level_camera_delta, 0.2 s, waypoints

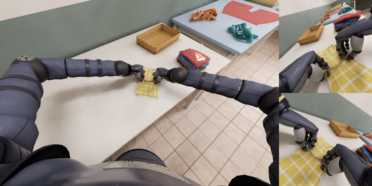R 101 539 457, -26 96 8, -11 -11 99, 6, tips 15 34 124, 21 54 126, 4 55 125, -12 57 122, -27 56 109. L 14 539 476, 27 96 0, -37 11 -92, 6, tips 15 -35 125, 21 -54 126, 4 -57 126, -13 -56 122, -28 -56 109. Base. Head 8 56. Camera 556, 0 83 56, 100 0 0

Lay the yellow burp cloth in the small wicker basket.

R499501499501500501494t500505500i500494499m500495500r500495500l500495500 L500502499500500499494t500493500i500506499m500506500r500506500l500505500 B500500500
